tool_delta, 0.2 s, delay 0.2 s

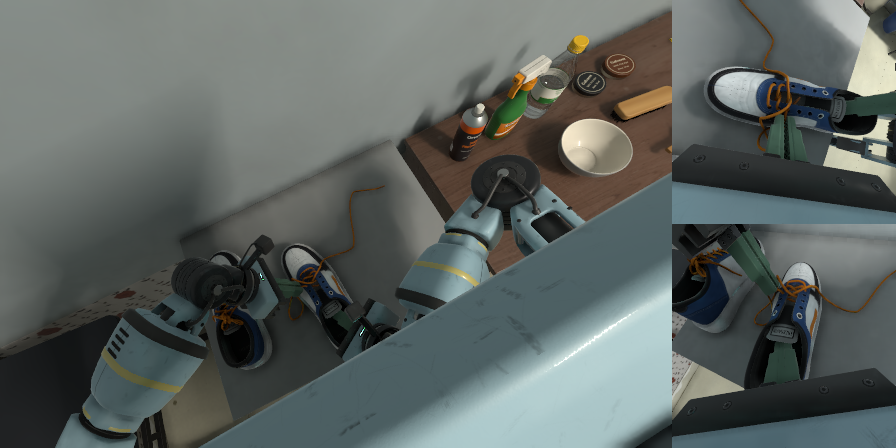R -66 656 39, -58 72 38, 54 0 84, 0. L -159 651 93, 49 87 6, 55 -26 -80, 3. Base. Camera 744, -11 94 33, 99 11 0

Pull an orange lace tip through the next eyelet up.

R497499502 L499492498492498524503 B500500500
